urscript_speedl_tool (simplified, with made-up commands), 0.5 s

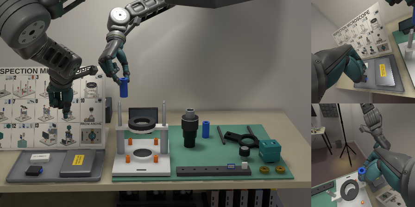R -109 424 1362, 39 86 -32, -64 0 -77, 10, tips 15 29 124, 15 63 125, 7 45 63, -10 43 56. L -278 502 1258, 0 100 0, 43 0 -90, 0, tips 21 -44 80, 17 -48 125, 6 -43 75, -10 -40 66. Base. Camera 701, 0 35 94, 100 1 0

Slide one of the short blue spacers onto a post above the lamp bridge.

right: speedl(in_tool([-0.010, 0.023, 0.003, -0.01, 0.00, 0.01]), a=5)
right: rq_move(255)
right: set_thumb([0.000, 0.000, 0.000])
right: set_index([0.000, 0.000, 0.000])
right: set_middle([0.000, 0.000, 0.000])
right: set_ring([0.000, 0.000, 0.000])
left: speedl(in_tool([0.000, 0.000, 0.000, 0.00, 0.00, 0.00]), a=5)
left: rq_move(255)
left: set_thumb([0.000, 0.000, 0.000])
left: set_index([0.000, 0.000, 0.000])
left: set_middle([0.000, 0.000, 0.000])
left: set_ring([0.000, 0.000, 0.000])
set_base([0.000, 0.000, 0.000])
